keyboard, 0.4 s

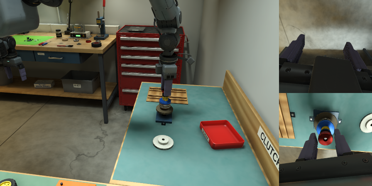R 112 386 776, 0 100 0, 13 0 -99, 41. L -734 489 1151, 0 100 0, 95 0 -30, 94. Base. Camera 522, 0 46 89, 100 0 0

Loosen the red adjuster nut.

R> w1 e45
